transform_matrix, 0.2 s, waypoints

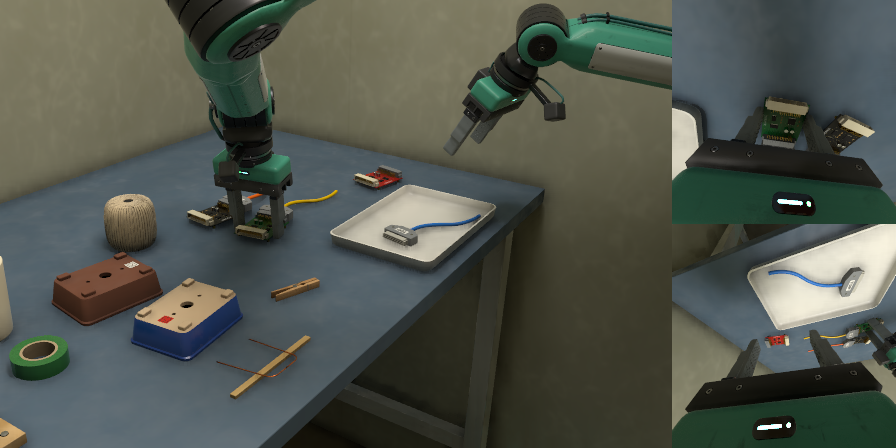R 442 240 137, 36 36 -86, -71 71 0, 74. L 394 576 15, 12 -7 -99, 47 88 0, 59. Camera -671 555 493, 91 -9 -41, -9 -100 2
right matrix: -0.608 -0.708 0.358 0.442 -0.610 0.706 0.360 0.240 -0.508 0.000 -0.861 0.137; gripper: 0.074
left matrix: -0.874 0.470 0.124 0.394 0.466 0.882 -0.068 0.576 -0.142 -0.002 -0.990 0.015; gripper: 0.059

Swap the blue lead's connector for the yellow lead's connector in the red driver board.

right matrix: -0.608 -0.708 0.358 0.442 -0.610 0.706 0.360 0.241 -0.508 0.000 -0.861 0.137
left matrix: -0.874 0.470 0.124 0.394 0.465 0.883 -0.068 0.576 -0.141 -0.002 -0.990 0.021; gripper: 0.049
